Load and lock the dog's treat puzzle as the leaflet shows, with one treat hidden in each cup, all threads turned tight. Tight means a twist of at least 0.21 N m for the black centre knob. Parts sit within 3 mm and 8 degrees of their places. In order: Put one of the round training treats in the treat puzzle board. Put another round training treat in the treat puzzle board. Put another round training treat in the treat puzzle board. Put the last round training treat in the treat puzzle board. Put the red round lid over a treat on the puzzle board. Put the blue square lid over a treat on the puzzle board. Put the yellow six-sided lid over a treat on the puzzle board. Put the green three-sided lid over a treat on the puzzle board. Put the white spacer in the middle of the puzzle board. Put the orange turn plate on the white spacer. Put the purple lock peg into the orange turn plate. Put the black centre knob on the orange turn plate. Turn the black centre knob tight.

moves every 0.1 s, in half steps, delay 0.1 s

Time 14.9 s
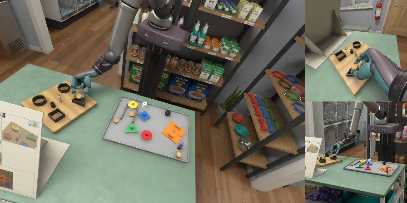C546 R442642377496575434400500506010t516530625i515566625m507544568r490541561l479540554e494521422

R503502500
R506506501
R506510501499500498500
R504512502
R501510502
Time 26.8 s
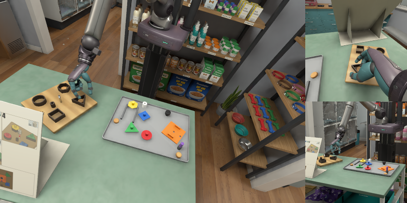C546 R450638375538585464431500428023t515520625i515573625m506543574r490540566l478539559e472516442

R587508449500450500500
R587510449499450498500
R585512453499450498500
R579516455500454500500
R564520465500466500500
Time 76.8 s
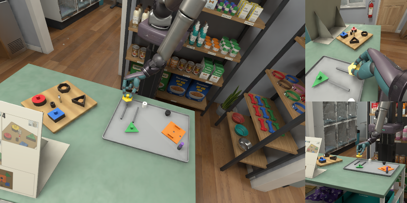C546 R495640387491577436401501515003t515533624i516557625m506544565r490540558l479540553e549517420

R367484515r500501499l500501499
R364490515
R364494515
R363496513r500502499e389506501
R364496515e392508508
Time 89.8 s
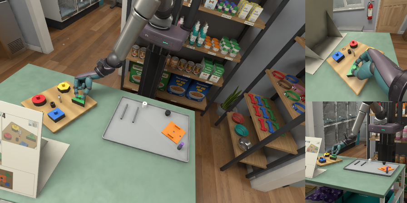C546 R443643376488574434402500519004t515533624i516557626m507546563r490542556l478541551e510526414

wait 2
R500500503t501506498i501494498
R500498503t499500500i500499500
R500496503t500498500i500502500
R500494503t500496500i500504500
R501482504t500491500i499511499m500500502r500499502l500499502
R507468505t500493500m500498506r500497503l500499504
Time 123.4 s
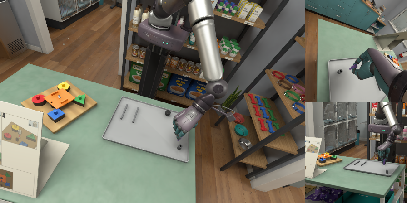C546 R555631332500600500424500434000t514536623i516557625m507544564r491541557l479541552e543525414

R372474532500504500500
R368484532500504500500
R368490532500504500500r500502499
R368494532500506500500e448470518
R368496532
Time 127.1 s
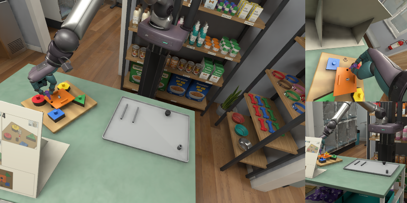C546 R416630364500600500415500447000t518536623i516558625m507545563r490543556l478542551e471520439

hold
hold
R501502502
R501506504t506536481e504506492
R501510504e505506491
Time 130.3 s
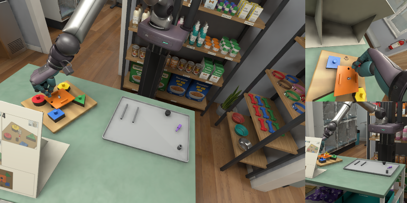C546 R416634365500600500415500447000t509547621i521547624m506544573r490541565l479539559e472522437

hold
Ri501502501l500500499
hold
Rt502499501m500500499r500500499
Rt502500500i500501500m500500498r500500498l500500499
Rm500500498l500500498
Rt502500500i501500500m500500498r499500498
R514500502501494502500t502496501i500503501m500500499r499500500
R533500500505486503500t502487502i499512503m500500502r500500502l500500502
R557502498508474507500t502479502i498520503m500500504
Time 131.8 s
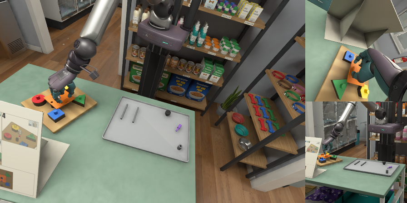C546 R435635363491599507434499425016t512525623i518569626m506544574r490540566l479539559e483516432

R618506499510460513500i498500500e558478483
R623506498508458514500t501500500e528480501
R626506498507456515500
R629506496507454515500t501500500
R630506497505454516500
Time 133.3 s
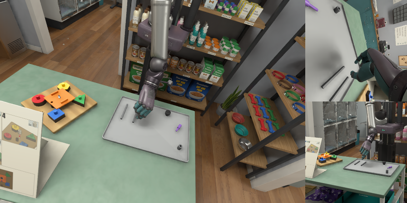C546 R514639360453587487526500403017t515525624i515569625m506544574r490540566l479539559e510511423

R625508501492454516500e550522476
R625508504492454516500e551524478
R624508502491454515500
R622510503490454513500
R621510502488454514500
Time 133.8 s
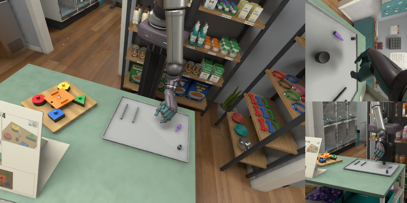C546 R543641358451579464559500419017t515525624i515569625m506544574r490540566l479539559e524516417

R614512502487456513500
R602514504487458513500
R582518504489464509500
R561522503492474506500
R538520503
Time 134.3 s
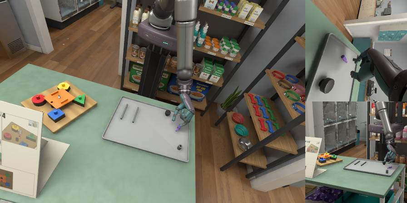C546 R564645358457572445579500439017t515525624i515569625m506544574r490540566l479539559e534523414

R520512502497494500500
R507504502
Re492506496
hold
hold
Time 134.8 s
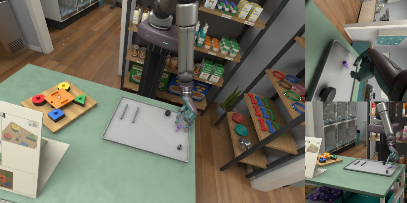C546 R567646358459571443581500441017t515525624i515569625m506544574r490540566l479539559e535525413

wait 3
R497498502
R495498504
hold
R497498502
hold
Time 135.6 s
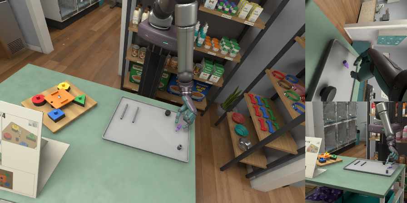C546 R566646358459571443581500441017t515525624i515569625m506544574r490540566l479539559e534525413

hold
R505512509
R511524514498502501500
R512532516
R511534514
R505528509500502500500
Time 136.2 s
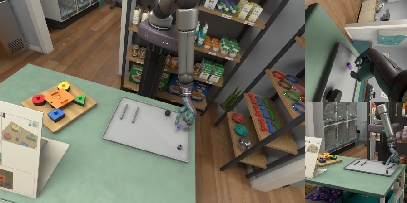C546 R568651359458570443580500440017t515525624i515569625m506544574r490540566l479539559e537529411

R502522506
R501512504
hold
hold
hold
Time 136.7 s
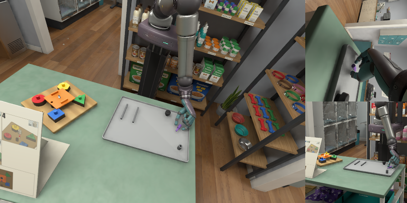C546 R568654360457571444580500440017t515525624i515569625m506544574r490540566l479539559e538532410

Rt500504500i499496500
hold
Rt500504500i500496500
Rt500503500i500495500
Rt500503500
Rt500503500i501495500
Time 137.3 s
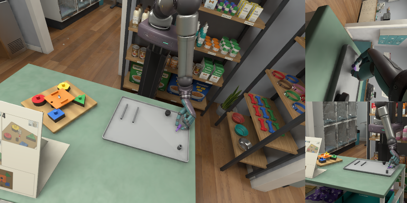C546 R568654360457571444580500440009t515530624i515563625m506544574r490540566l479539559e538532410

Rt500503500i501495500
Rt500503500i501495500
Rt500504500i500499500
Rt500503499i500496498r500500499
Rt501507498i501492497m500500497r500500497l500500498
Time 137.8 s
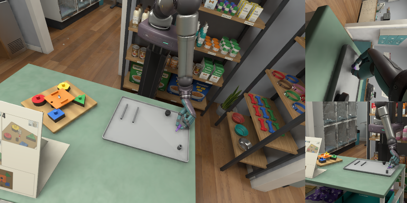C546 R568654360457571444580500440004t515533624i516560626m506544574r490540566l479539559e538532410

hold
R498496501t501504499i501496499m500500497r500500497l500500497
R498486501m500500497r500500497
R498474501t500504499m500500497r500500497l500501498
R500456503m500500497r500501498l500501498
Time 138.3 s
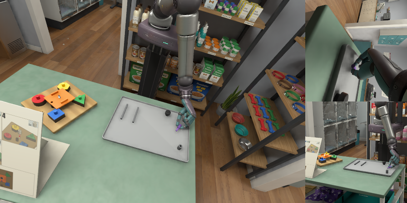C546 R568653360457571444580500440004t515533624i516558625m506544569r490540561l479540555e538531411

R497440502500502500500
R486426501505508496500e483432531
R472420499509518493500e474422538
R452424500514526489500
R439432500516534485500
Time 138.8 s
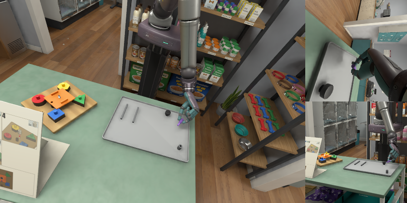C546 R566640360456573448576500435004t515533624i516558625m506544568r490541560l478540554e535520415

R426444500518538481500
R418454499517540479500
R413464499517540479500
R410470499516540478500
R409476500514540476500
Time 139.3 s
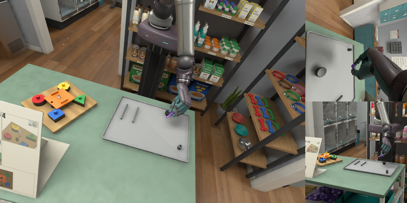C546 R548630360457586473553500415004t515533624i516558625m506544568r490541560l478540554e525505425

R406480500511540476500e449476525
R403484500511540476500e447482524
R403486500509538475500
R403490500509538475500
R403492503506540475500
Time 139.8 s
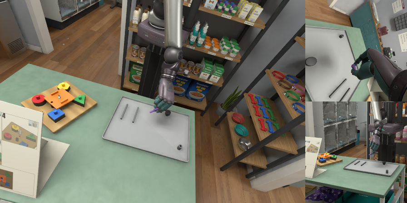C546 R528627360468594491527500404004t515533624i516558625m506544568r490541560l478540554e514501431

R403494503505540473500
R403494503502540473500
R401496504502538473500
R402496505502538473500
R402498505499540473500
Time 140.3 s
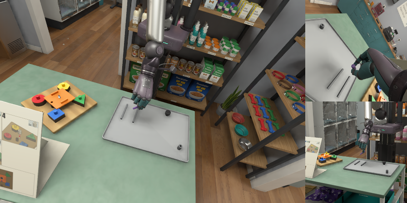C546 R510627361484599500501500400004t515533624i516558625m506544568r490541560l478540554e505500434

R402496505496540472500
R401498507495540474500e423514528
R401498507493538475500
R402498508493540475500
R404498507490540475500
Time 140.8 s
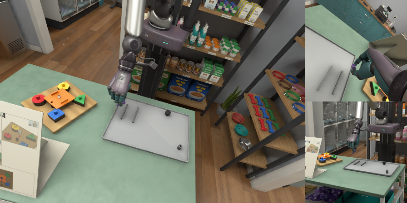C546 R491626362503600499472500404004t515533624i516558625m506544568r490541560l478540554e491502439

R405498508489540476500
R403498510489538476500
R403498510486538476500
R405498508484540477500
R405500508483540478500
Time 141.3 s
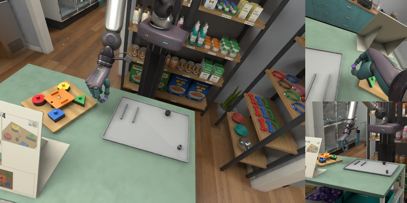C546 R469626363521597486443500418004t515533624i516558625m506544568r490541560l478540554e472508450

R406500510482540481500e421548562
R406500510482540481500e422554566
R406498510481540482500e426558568
R406498510478540482500e429564568
R409500510476538483500e435568569
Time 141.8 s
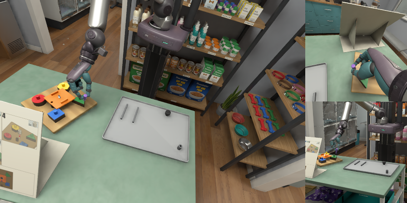C546 R449626364527590466422500438004t515533624i516558625m506544568r490541560l478540554e457519464

R409500510476538486500t501504499i500497499m500500499r500500499e439574571
R412502511476540486500e445580569
R412502511476540489500e451586567
R412504511474540490500e457592562
R413506509475538491500e463594557
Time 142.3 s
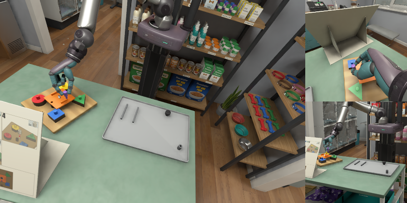C546 R432626364524581446409500459004t516533624i516559625m506544567r490541559l478540554e447532475

R421510509477536493500
R434516506482528496500
R452522504488518497500
R472516504t500505498i500496499
hold
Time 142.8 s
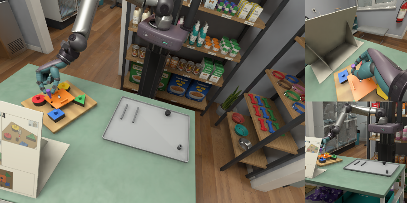C546 R416629365515571431402500479004t516533624i516559625m506544567r490541559l478540554e441549484

hold
R501498502
hold
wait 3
R506498501
R507498499
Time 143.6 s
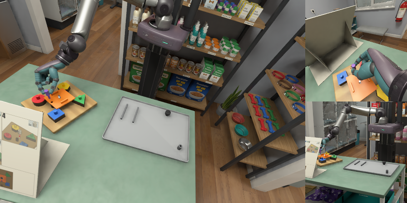C546 R415630365514571431402500480003t516533623i516559625m506544567r490541559l478540554e441551485

hold
hold
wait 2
R504502502
R504508502
R504512502
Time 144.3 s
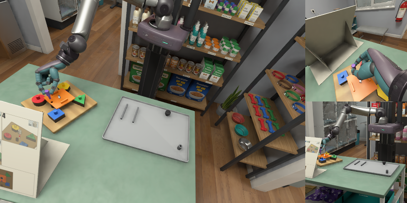C546 R416630365514571431402500480003t516533623i516559625m506544567r490541559l478540554e441551484

R504512502
R504512502i501495499
R504514502
R504512502
R503512500
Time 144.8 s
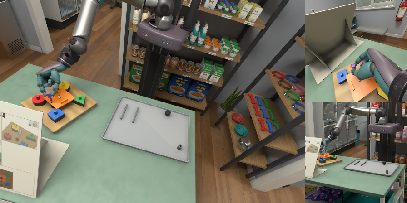C546 R416633365514571431402500480003t516533623i516559626m506544567r490541559l478540554e441555485

R501508502
R501506502
R501504502
R503504500
R503504500
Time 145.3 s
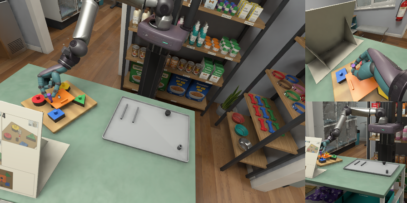C546 R416635365514571431402500480003t516533624i516559626m506544567r490541559l478540554e440556484

R504506502t499504499
R502506503
R502508503
R501510502t500505499i501493498
R501510502t500504499i501494498
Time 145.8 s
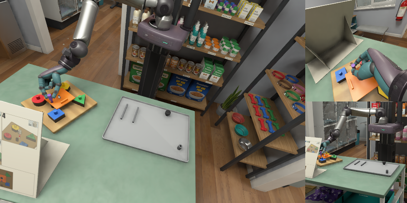C546 R416636365514571431402500480003t515533623i516559626m506544567r490541559l478540554e440557485

R503510500t500505499i501494498
R503512500t500506499i501494498m500500499r499501499l500501499
R503510500t500504499i500496499m500501498r499501498l500501498
R501508502t500496502i499505502m500500501r499500500l501500500
R501506502t500499502i499501502m500499509r500498508l501498507
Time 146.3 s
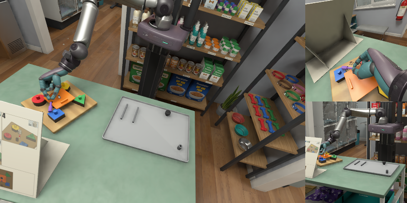C546 R416639365514571431402500480000t515539623i517552624m506544566r490542558l478541553e440560484

Rt500501501i500499501
Rt500505500i501495500
Rt500505500l500500501
Rt500504500i500498500
Rt500503499i500495499
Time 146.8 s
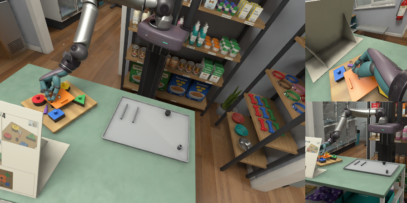C546 R416640365514571431402500480000t515539625i517552626m506543574r490540566l479539560e440561484

R501502502t501505498i501494498m500500498r500501498l500500498
R501504502m500500497r500500497l501500497
R503504500m500500497r500500497
R503502500t500505499m500500497r500500497l501501498
Rm500500497l500501498
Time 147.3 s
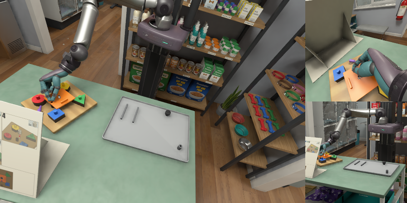C546 R416641365514571431402500480000t515540624i517551625m506543572r490540564l479539557e440561484

Rr500501498
hold
hold
Rt500504498
Ri500496498
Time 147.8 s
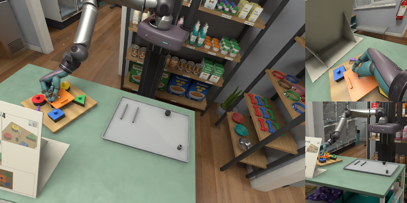C546 R416641365514571431402500480000t515540625i517551626m506543569r490541561l479540555e440562484

R501490502t500500499i500500499
R501482502t500492500i499509501m500500503r500500502l500500502
R501474502t500485500i499517501m500500505r500498503l501498503
R499472498503500500500t500486500i498516500r500498503
R495474494512500503500r500500502l500500502
